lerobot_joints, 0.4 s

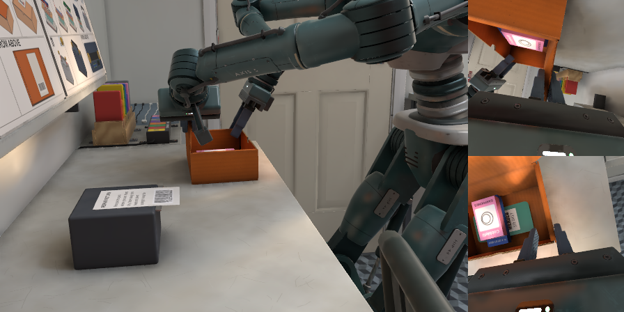R joints 87 33 -113 125 -137 79 -73, 415 -108 64, 50 -4 -87, -6 -100 1, 30. L joints 75 35 -90 73 135 -54 102, 536 51 113, -5 -81 -58, 100 -6 -1, 8. Torso joints 392. Base. Camera 612 1005 302, -17 -95 -26, -98 18 -3
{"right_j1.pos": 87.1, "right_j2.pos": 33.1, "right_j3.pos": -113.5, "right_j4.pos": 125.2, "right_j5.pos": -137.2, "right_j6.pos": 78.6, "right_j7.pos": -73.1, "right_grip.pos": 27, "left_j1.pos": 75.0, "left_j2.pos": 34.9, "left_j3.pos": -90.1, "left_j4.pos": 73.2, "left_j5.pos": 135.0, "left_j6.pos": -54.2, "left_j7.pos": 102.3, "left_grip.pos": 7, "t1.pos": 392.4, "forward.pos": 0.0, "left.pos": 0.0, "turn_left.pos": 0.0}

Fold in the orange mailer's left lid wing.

{"right_j1.pos": 90.6, "right_j2.pos": 41.7, "right_j3.pos": -109.2, "right_j4.pos": 132.3, "right_j5.pos": -130.8, "right_j6.pos": 76.4, "right_j7.pos": -73.8, "right_grip.pos": 27, "left_j1.pos": 75.0, "left_j2.pos": 35.0, "left_j3.pos": -90.1, "left_j4.pos": 73.4, "left_j5.pos": 134.9, "left_j6.pos": -54.1, "left_j7.pos": 102.4, "left_grip.pos": 0, "t1.pos": 392.4, "forward.pos": -0.1, "left.pos": 0.0, "turn_left.pos": 0.0}
